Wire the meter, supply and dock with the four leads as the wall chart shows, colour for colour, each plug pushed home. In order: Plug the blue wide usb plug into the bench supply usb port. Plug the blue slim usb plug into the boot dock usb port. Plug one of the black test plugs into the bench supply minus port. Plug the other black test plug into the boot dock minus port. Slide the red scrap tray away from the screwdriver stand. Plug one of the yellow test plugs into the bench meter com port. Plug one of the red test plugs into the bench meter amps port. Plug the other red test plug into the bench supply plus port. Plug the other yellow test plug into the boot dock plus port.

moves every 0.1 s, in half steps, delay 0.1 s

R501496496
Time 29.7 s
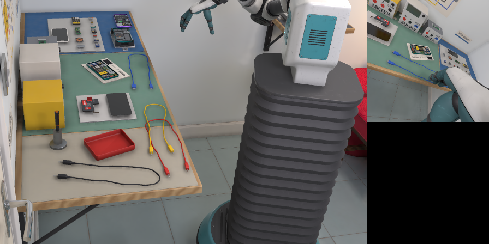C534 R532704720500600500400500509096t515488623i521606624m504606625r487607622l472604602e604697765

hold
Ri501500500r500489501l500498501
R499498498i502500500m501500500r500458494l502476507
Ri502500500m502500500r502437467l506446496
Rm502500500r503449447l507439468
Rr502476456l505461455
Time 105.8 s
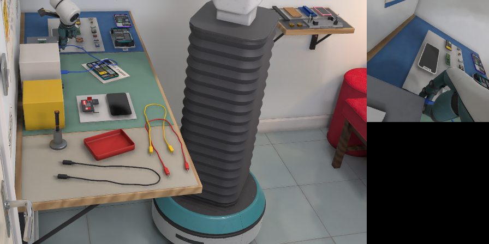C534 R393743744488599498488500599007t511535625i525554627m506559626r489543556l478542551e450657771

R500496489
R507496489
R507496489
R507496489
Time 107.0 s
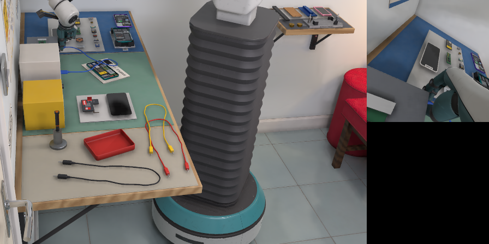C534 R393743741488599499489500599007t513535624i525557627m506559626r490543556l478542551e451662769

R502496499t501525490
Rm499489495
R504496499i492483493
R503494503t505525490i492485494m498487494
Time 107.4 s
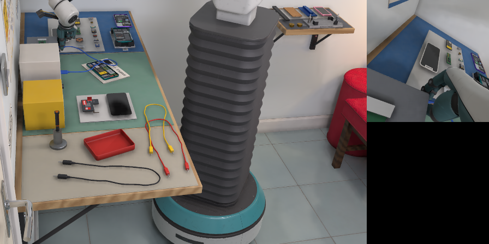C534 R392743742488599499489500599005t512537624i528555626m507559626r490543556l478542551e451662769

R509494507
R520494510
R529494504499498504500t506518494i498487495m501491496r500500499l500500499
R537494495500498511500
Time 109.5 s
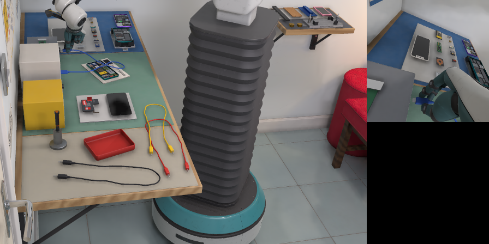C534 R400742734479598499504502600006t511535624i525554627m505558626r490543556l478541550e451664769

R494496496t506520493
hold
hold
hold
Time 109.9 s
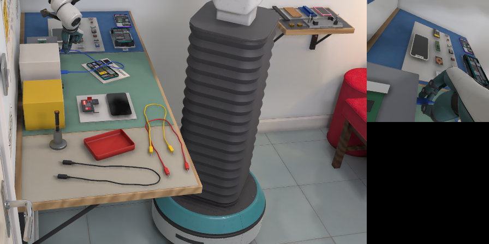C534 R399742733481598499508502600006t511535624i526554626m506558626r490543556l478541550e452668767

R502496499506504504500
R501494497509508507500
R503494497508506505500
R501496497
hold
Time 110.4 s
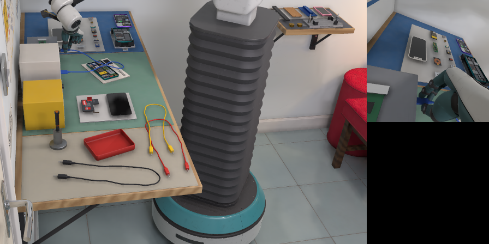C534 R399742733478597504511498599006t511535624i526554626m506558626r490543556l478541550e452671765

R502496499
hold
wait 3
R500496500
R497496499
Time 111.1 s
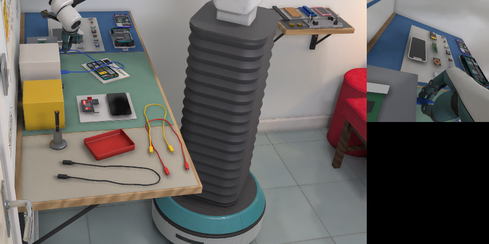C534 R399742733478597505511498599006t511535624i526554626m506558626r490543556l478541550e452671765

hold
R497496497500502500500
R495496498
hold
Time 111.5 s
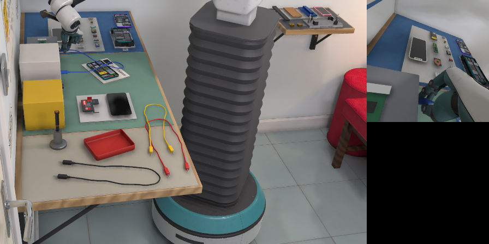C534 R398742733478597505511498599006t511535624i526554626m506558626r490543556l478541550e452672764

R497496499t506522492i495487495m500489495
Rt507524491i495486494m500488494
Rt507526490i494485494m499487494
hold
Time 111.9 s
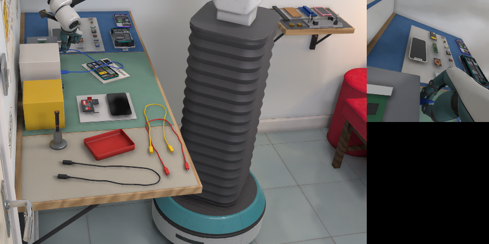C534 R397741733478597505512497599005t510536624i526553626m507559626r490543556l478541550e453672763

hold
R500496494
R499496492
R497496491503500501500
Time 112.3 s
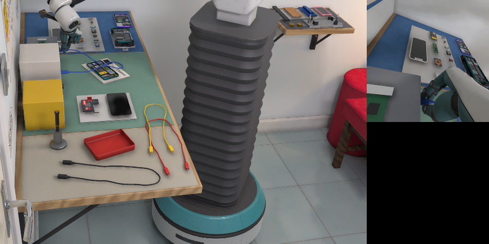C534 R397741733478597505512497599005t509536624i523554627m505559626r490543556l478541550e453672763

R495496491
hold
R495496493
hold
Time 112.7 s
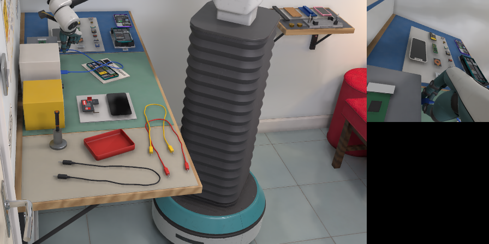C534 R397741732478597507513496599005t509537624i523555627m505559626r490543556l478541550e453674762

hold
R488498491501498502500
R485498488503498503500
R484498486
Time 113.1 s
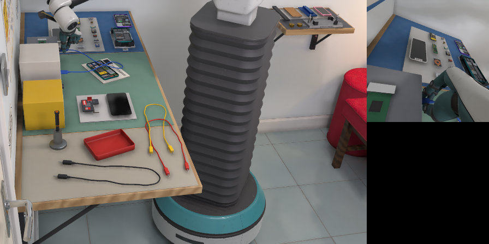C534 R397741732478597507513495599005t509538624i523555627m505560626r490543556l478541550e453675761

hold
hold
hold
R484496485501498504500
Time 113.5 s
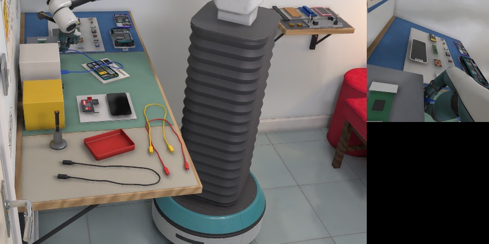C534 R396742732478597509513494599005t508539623i523556627m504562627r490543556l478541550e453676759

R480496480503498503500
R482496481
hold
hold
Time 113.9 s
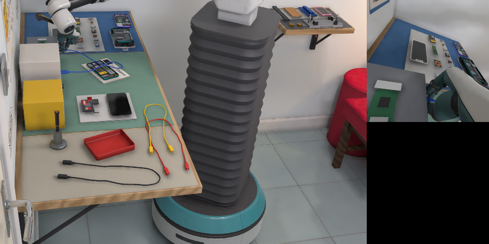C534 R395741731479597511513492599005t509541623i524558628m504563627r490543556l478541550e454678756

R490496491495496504500
R496496495
R499496498494496502500
R504496501494498502500
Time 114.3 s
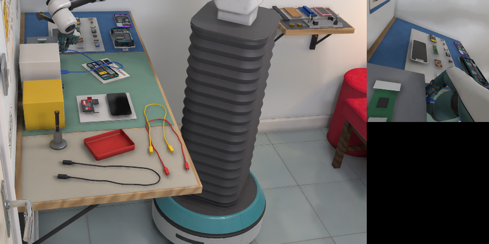C534 R395741731478597510513493599005t509540623i524558628m504562627r490543556l478541550e453677757

R508496504494498502500
R511496507494498500500
R510496505
Rt506517494i497485495m501488495
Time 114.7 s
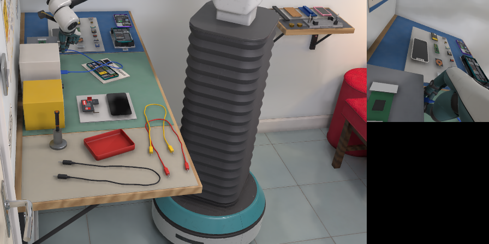C534 R396741732477597505511497599005t510538624i524556627m505560626r490543556l478541550e453674762

Rt506520492i497484494m500488494
Rt507523491i497483493m500486493
Rt507526490i496482493m499486493
R506496500t506523491i495485494m500488494r500500501l500500501
